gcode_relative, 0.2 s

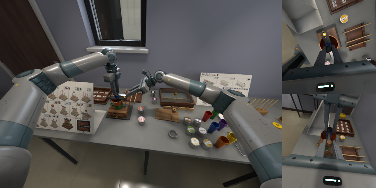R 671 152 220, 4 82 -58, 100 -5 0, 27. L 673 245 219, 0 0 -100, 98 -22 -1, 27. Base. Camera 143 10 634, 78 8 -62, 10 -100 0

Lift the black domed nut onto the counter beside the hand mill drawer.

T1 G91 G1 X0.0 Y0.0 Z0.0 A0.0 B0.0 C0.0 S0.2
T2 G91 G1 X-0.1 Y0.1 Z0.4 A-0.1 B0.0 C20.4 S0.4
